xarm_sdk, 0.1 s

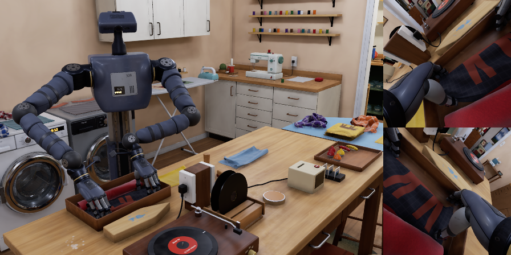R 604 -221 19, 1 1 -100, 84 55 1, 89, tips 16 -8 123, 21 96 125, 4 97 125, -13 97 122, -27 94 107. L 505 -19 21, 1 0 -100, -93 -36 -1, 76, tips 15 -4 126, 21 -93 127, 4 -98 125, -13 -95 122, -28 -96 107. Base. Camera 1865 -320 734, -89 34 -30, 36 93 -2
right.set_servo_cartesian([604.4, -220.9, 19.3, 179.2, 0.0, 123.4])
right.set_gripper_position(791)
right.move_thumb(15.9, -7.8, 123.3)
right.move_index(21.2, 96.2, 125.3)
right.move_middle(4.0, 96.9, 124.7)
right.move_ring(-12.6, 97.0, 121.8)
right.move_little(-27.0, 94.0, 107.3)
left.set_servo_cartesian([505.0, -19.1, 21.0, -179.6, 0.0, -69.0])
left.set_gripper_position(675)
left.move_thumb(14.6, -3.9, 126.2)
left.move_index(20.8, -92.7, 126.9)
left.move_middle(4.0, -97.6, 125.2)
left.move_ring(-12.8, -95.2, 121.6)
left.move_little(-27.8, -96.2, 106.5)
base.move(0.0, 0.0, 0.0)

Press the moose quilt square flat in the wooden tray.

right.set_servo_cartesian([606.6, -220.7, 18.2, 179.5, 0.0, 123.3])
right.set_gripper_position(755)
right.move_thumb(14.9, -4.2, 124.2)
right.move_index(21.2, 96.4, 125.3)
right.move_middle(4.0, 95.0, 125.1)
right.move_ring(-12.6, 97.3, 121.8)
right.move_little(-27.7, 97.3, 105.7)
left.set_servo_cartesian([507.4, -17.2, 17.5, -179.7, 0.1, -68.9])
left.set_gripper_position(498)
left.move_thumb(15.6, -17.0, 126.1)
left.move_index(20.8, -87.2, 126.9)
left.move_middle(4.1, -93.9, 125.5)
left.move_ring(-12.8, -93.8, 121.6)
left.move_little(-27.8, -94.7, 107.0)
